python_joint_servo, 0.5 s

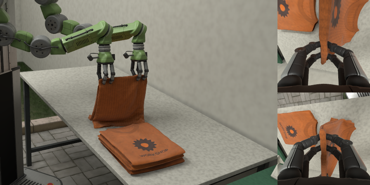R joints -33 14 45 54 114 140 12, 544 41 252, 17 -13 -98, -77 60 -21, 3, tips 18 -11 145, 18 9 144, -18 9 144, -18 -11 145. L joints 3 23 46 38 49 -120 2, 665 194 253, 17 -13 -98, -77 60 -21, 4, tips 19 10 145, 18 -10 145, -18 -10 145, -18 10 145. Torso joints 841. Base. Camera 1220 -1389 775, -31 89 -34, 93 36 8
right.servo_j([-0.574, 0.244, 0.793, 0.950, 1.983, 2.446, 0.212])
right.gripper.move(0.003)
right.move_thumb(0.018, -0.011, 0.145)
right.move_index(0.018, 0.009, 0.144)
right.move_middle(-0.018, 0.009, 0.144)
right.move_ring(-0.018, -0.011, 0.145)
left.servo_j([0.051, 0.409, 0.796, 0.662, 0.853, -2.097, 0.029])
left.gripper.move(0.004)
left.move_thumb(0.019, 0.010, 0.145)
left.move_index(0.018, -0.010, 0.145)
left.move_middle(-0.018, -0.010, 0.145)
left.move_ring(-0.018, 0.010, 0.145)
torso.move(0.841)
base.move(0.000, 0.000, 0.000)

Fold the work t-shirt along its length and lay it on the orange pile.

right.servo_j([-0.613, 0.200, 0.980, 0.904, 1.761, 2.557, 0.089])
right.gripper.move(0.000)
right.move_thumb(0.018, 0.011, 0.133)
right.move_index(0.018, -0.022, 0.125)
right.move_middle(-0.018, -0.020, 0.126)
right.move_ring(-0.018, 0.020, 0.126)
left.servo_j([0.074, 0.339, 0.955, 0.709, 0.982, -2.162, 0.084])
left.gripper.move(0.000)
left.move_thumb(0.018, -0.012, 0.133)
left.move_index(0.018, 0.022, 0.125)
left.move_middle(-0.018, 0.022, 0.126)
left.move_ring(-0.018, -0.023, 0.125)
